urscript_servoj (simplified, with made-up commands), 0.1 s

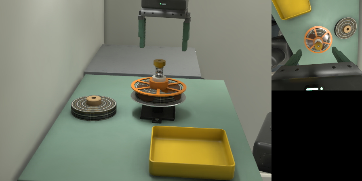R joints -39 15 87 0 78 119, 414 206 195, 0 0 -100, 99 17 0, 100. Torso joints 317. Camera 45 1160 441, 40 -85 -34, -90 -43 2
servoj([-0.6856, 0.2648, 1.5261, -0.0020, 1.3542, 2.0843])
rq_move(24)
set_torso([0.317])

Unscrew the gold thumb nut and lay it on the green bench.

servoj([-0.6791, 0.2907, 1.5461, 0.0024, 1.3071, 2.1915])
rq_move(93)
